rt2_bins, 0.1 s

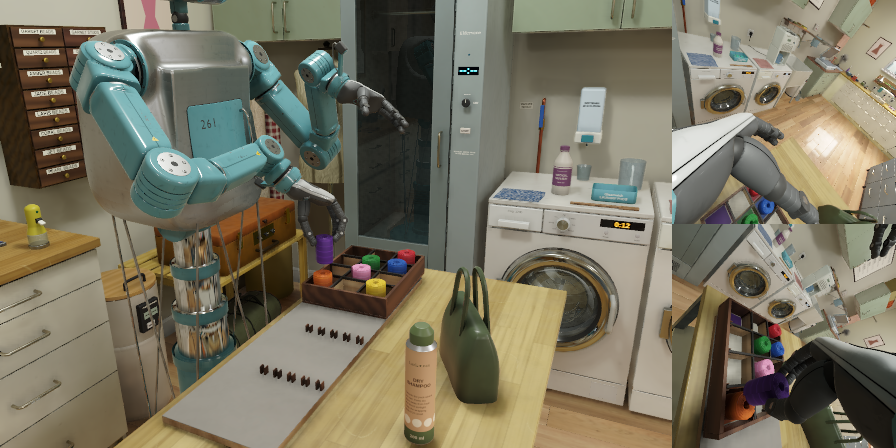R 390 -12 153, 25 -18 -95, 70 71 5, 33, tips 15 23 124, 21 71 126, 4 70 125. L 464 164 394, 67 -59 -45, -48 -81 35, 96, tips 15 12 123, 21 -106 124, 4 -106 125. Base. Camera 922 -1004 551, -43 85 -31, 90 44 -2

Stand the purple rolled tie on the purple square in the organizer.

0 128 148 127 129 129 126 208 128 128 128 128 127 128 128 128 128 128 128 128 128 128 128 0 128 128 128 128 128 128 128 128 128 128 128 128
